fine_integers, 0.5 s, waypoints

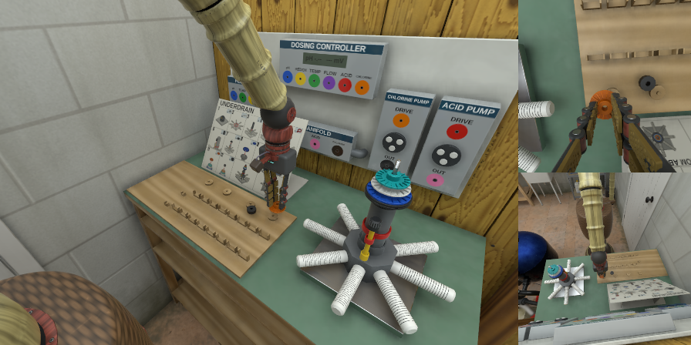R 630 -128 89, 1 0 -100, 24 97 0, 22. Base. Camera 113 -348 571, 73 39 -56, 45 -89 -3
62999,-12776,8946,3754,31087,18,2163,0,0,0

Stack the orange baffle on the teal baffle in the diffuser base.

60429,-24714,24084,6478,30667,-84,1364,1,-1,2
